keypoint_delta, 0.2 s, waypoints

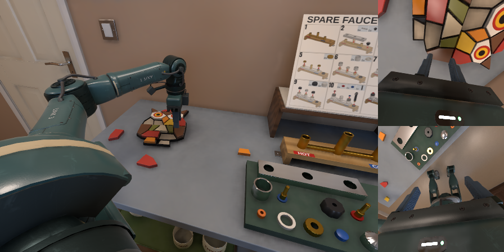R 259 85 106, 0 100 0, 71 0 -71, 110. L -45 367 569, 1 100 0, 10 0 99, 41. Base. Head 45 34. Camera 437, 0 57 82, 100 0 0

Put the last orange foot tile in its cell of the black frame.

R500500500 L550499479500500498500500498 B500500500
